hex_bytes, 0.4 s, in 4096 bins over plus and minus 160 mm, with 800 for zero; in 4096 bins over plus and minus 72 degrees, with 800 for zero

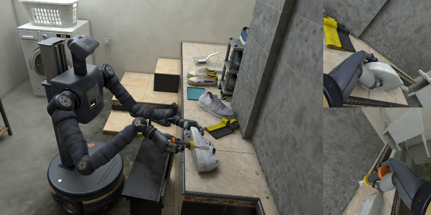R 133 699 819, 97 25 4, 6 -4 -100, 17, tips 15 29 124, 24 63 126, 6 60 124, -10 43 56, -22 42 51. L 235 814 1050, 21 13 -97, -98 3 -21, 53, tips 12 -11 124, 22 -77 125, 4 -82 125, -12 -80 122, -27 -77 109. Base. Camera 1564, 3 53 85, 100 -6 0

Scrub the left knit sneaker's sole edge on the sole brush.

800800800800800800F9A7F37EE8037FC81D80680D80D8018027FF81D8087F38197A884C8FE8167EB7FF9A38158017FE800800800800800800800800800800800800800800800
